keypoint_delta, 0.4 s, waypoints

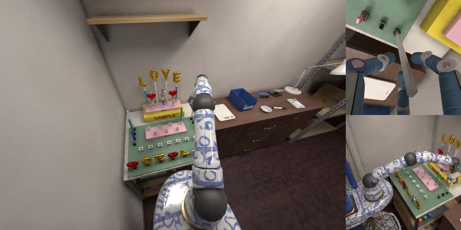R 176 618 734, -5 98 17, -23 -17 96, 29, tips 0 -23 147, 19 11 147, -20 11 146. Base. Head -14 45. Camera 814, 0 71 71, 100 0 0

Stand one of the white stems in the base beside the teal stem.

R499500500501499507503501494t500500500i493496501m507496501 B500500500
